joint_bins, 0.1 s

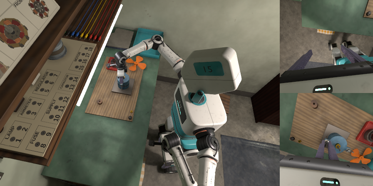R joints 107 58 -104 92 -81 91 -146, 485 -347 1008, -1 0 -100, -2 -100 0, 15. L joints 114 67 -83 138 118 -101 75, 272 240 1080, 0 0 -100, 0 -100 0, 128. Torso joints 386. Base. Camera 484 462 2103, -10 -53 -84, -99 9 6

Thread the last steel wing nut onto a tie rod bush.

127 128 128 128 128 127 128 0 128 128 128 128 128 128 128 255 128 128 128 128
